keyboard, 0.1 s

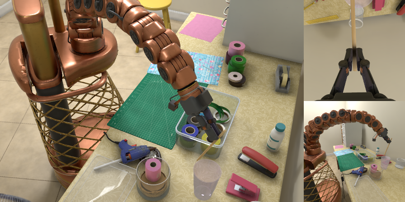R 179 718 616, 51 71 -50, 61 11 78, 8. Camera 1770, 0 69 72, 100 0 0

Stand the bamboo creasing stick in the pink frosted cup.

> d4 s5 i1 e1 l1 x7
